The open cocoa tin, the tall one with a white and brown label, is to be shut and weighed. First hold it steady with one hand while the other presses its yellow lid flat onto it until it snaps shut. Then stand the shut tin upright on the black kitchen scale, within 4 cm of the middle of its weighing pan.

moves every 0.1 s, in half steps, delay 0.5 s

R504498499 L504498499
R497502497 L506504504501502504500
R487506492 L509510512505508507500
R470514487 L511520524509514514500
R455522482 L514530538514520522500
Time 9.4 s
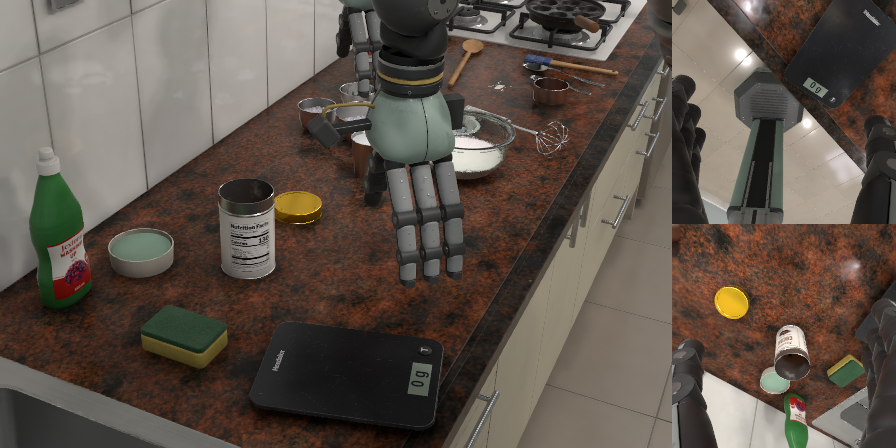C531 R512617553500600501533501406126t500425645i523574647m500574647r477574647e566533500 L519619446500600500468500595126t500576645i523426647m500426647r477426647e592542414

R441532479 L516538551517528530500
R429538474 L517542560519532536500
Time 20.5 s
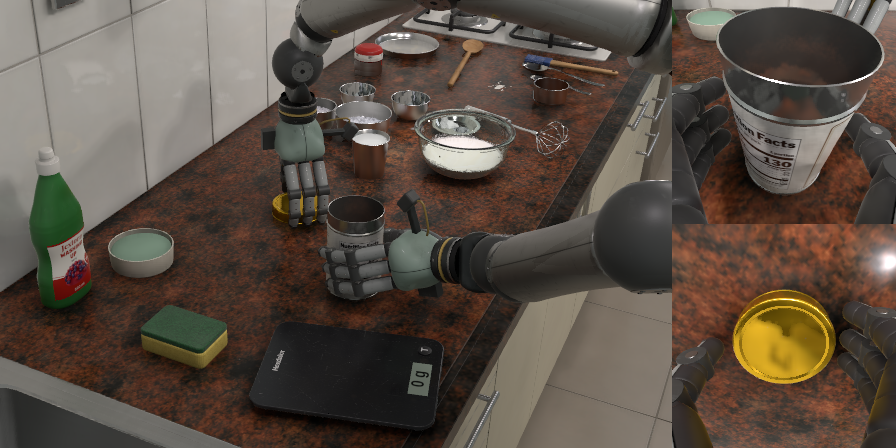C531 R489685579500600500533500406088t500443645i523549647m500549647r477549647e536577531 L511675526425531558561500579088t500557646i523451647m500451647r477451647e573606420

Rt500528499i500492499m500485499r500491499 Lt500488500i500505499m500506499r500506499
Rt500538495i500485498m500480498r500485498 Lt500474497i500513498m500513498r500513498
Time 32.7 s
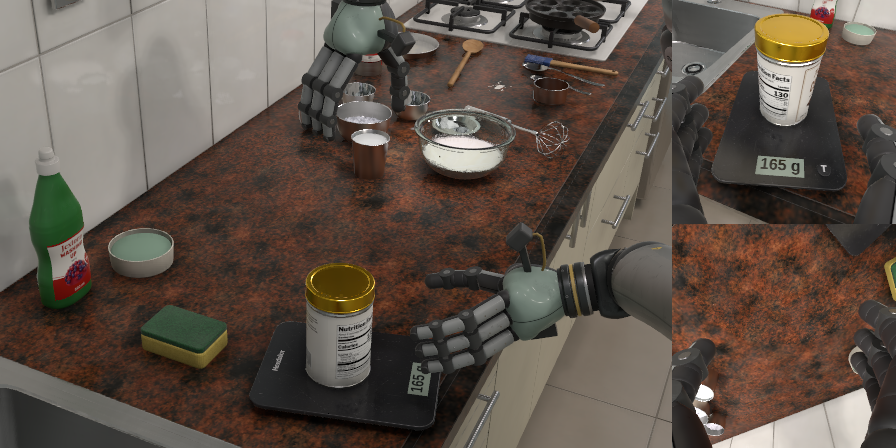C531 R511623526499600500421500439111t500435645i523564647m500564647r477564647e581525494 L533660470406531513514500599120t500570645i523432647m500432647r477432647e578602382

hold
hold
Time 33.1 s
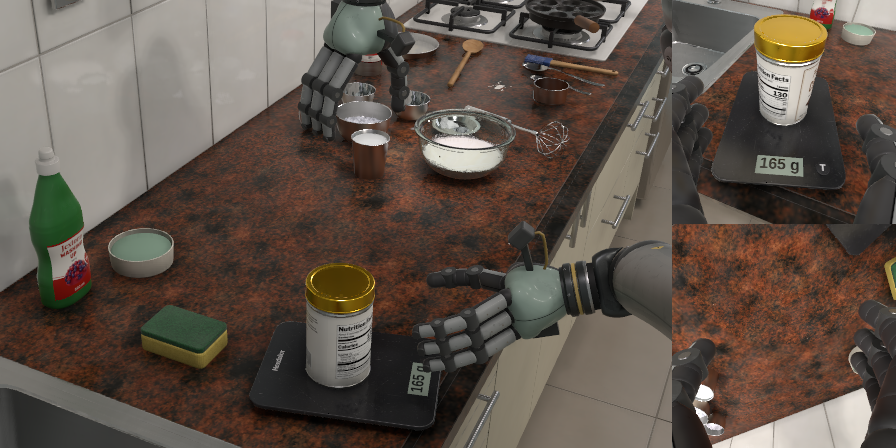C531 R511623526499600500421500439111t500435645i523564647m500564647r477564647e581525494 L534660470406531513514500599120t500569645i523432647m500432647r477432647e578602382

hold
hold
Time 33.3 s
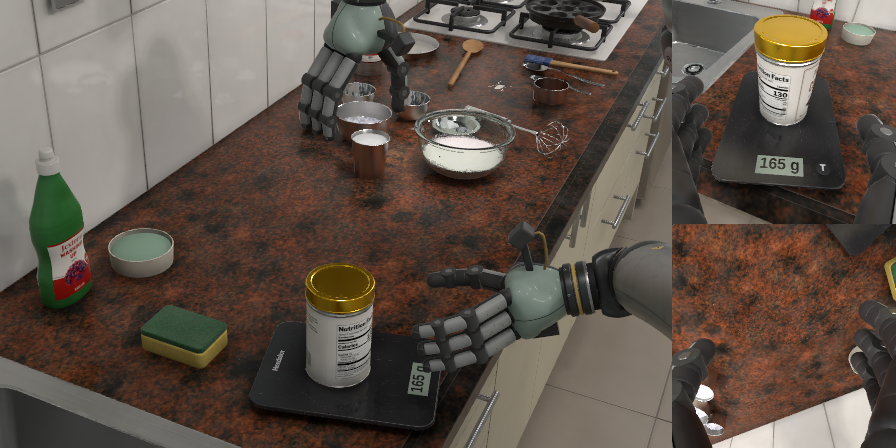C531 R511623526499600500421500439111t500435645i523564647m500564647r477564647e581525494 L534660470406531513514500599120t500569645i523432647m500432647r477432647e578602382

hold
hold
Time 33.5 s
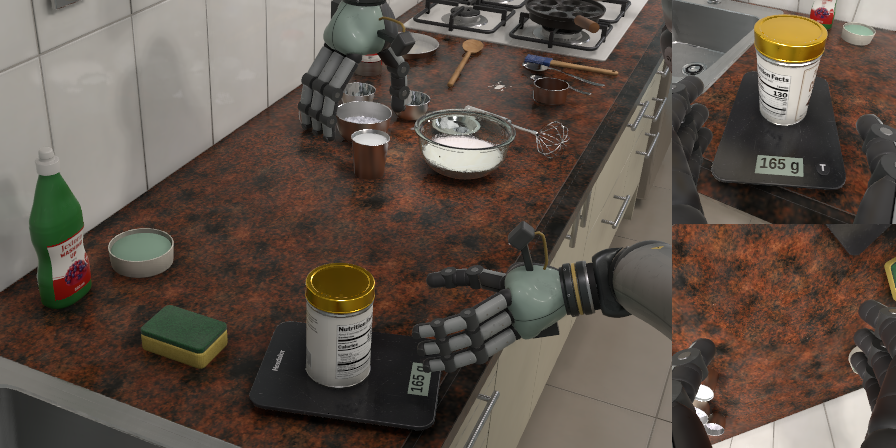C531 R511623526499600500421500439111t500435645i523564647m500564647r477564647e581525494 L534660470406531513514500599120t500569645i523432647m500432647r477432647e578602382

done
